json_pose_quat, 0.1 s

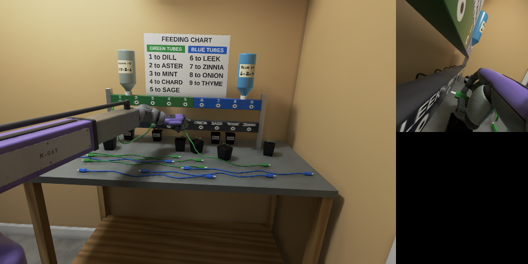R 913 -20 107, 54 -28 -79, 32 -80 50, 0, tips 16 35 106, 19 56 103, 7 32 70, -8 29 66, -17 29 62. Base. Camera -4 -509 402, 87 40 -28, 42 -91 3
{"arm": {"position": [0.913, -0.020, 0.107], "rotation": [0.213, 0.919, 0.229, 0.240], "gripper": 0.000, "thumb": [0.016, 0.035, 0.106], "index": [0.019, 0.056, 0.103], "middle": [0.007, 0.032, 0.070], "ring": [-0.008, 0.029, 0.066], "little": [-0.017, 0.029, 0.062]}, "base": [0.000, 0.000, 0.000]}

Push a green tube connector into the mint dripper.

{"arm": {"position": [0.917, -0.019, 0.107], "rotation": [0.210, 0.915, 0.231, 0.257], "thumb": [0.020, 0.058, 0.088], "index": [0.024, 0.039, 0.089], "middle": [0.007, 0.033, 0.071], "ring": [-0.009, 0.029, 0.063], "little": [-0.015, 0.029, 0.064]}}
